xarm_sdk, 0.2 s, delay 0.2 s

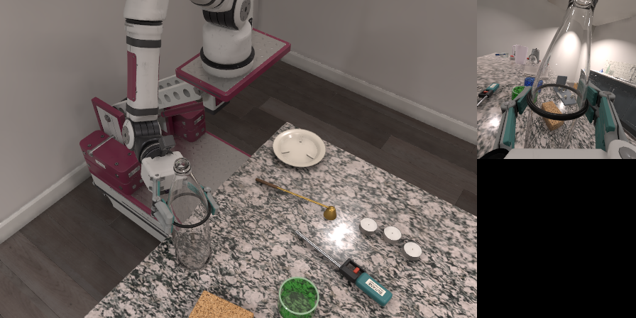R 625 -572 1084, 93 -38 0, -37 -90 22, 81. Camera 986 -895 1752, -41 54 -74, 79 61 0
arm.set_servo_cartesian([624.9, -571.5, 1084.3, 90.4, -77.3, 67.4])
arm.set_gripper_position(575)

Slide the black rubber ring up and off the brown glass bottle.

arm.set_servo_cartesian([624.6, -572.7, 1085.0, 91.5, -83.2, 66.4])
arm.set_gripper_position(537)
